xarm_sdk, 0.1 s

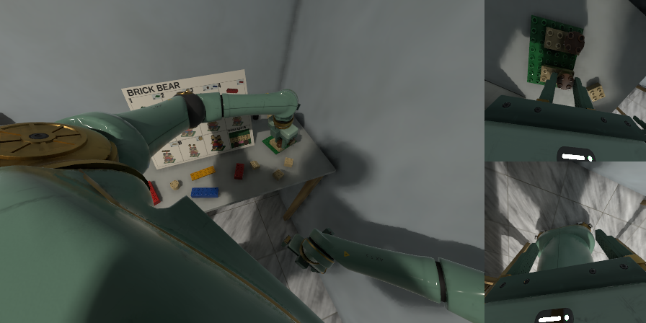R 321 -70 636, 0 0 -100, 0 -100 0, 110. L 598 219 806, 18 -4 -98, -26 -97 -1, 31. Base. Head 40 54. Camera 142 47 1313, 44 37 -81, 64 -77 0
right.set_servo_cartesian([321.2, -69.9, 635.7, -179.9, 0.1, 0.0])
right.set_gripper_position(850)
left.set_servo_cartesian([598.3, 219.0, 805.7, -179.6, -10.4, -15.1])
left.set_gripper_position(240)
base.move(0.0, 0.0, 0.0)
head.move(40.1, 54.5)

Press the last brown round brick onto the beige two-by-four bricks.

right.set_servo_cartesian([321.3, -69.9, 635.6, -179.9, 0.1, 0.0])
left.set_servo_cartesian([598.4, 218.8, 805.1, -179.5, -10.3, -15.2])
left.set_gripper_position(350)
base.move(-0.1, 0.0, 0.0)
head.move(40.0, 54.5)
